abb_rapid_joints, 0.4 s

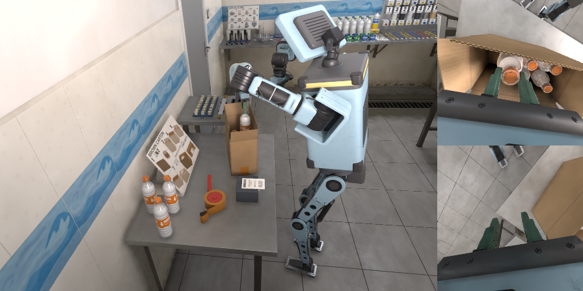R joints 135 40 -110 132 113 -76 102, 300 -148 357, -3 1 -100, 31 95 0, 42. L joints 125 9 -115 88 118 -72 101, 446 7 318, -4 -1 -100, -53 85 1, 31. Torso joints 503. Base. Camera -128 1306 1044, 42 -72 -56, -88 -46 -7
T_ROB_R: MoveAbsJ [135.4,40.3,-110.0,132.0,113.2,-75.8,102.1], vmax, fine, tool0;
T_ROB_R: g_MoveTo 41.7;
T_ROB_L: MoveAbsJ [125.4,9.1,-114.8,88.5,118.0,-72.0,101.2], vmax, fine, tool0;
T_ROB_L: g_MoveTo 30.7;
Set_torso [502.6];
Set_base [0.0,0.0,0.0];

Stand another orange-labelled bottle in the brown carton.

T_ROB_R: MoveAbsJ [135.5,40.3,-110.0,132.0,113.3,-75.8,102.2], vmax, fine, tool0;
T_ROB_L: MoveAbsJ [118.2,7.1,-120.1,88.6,112.0,-64.1,103.2], vmax, fine, tool0;
T_ROB_L: g_MoveTo 20.8;
Set_base [0.0,0.1,0.0];
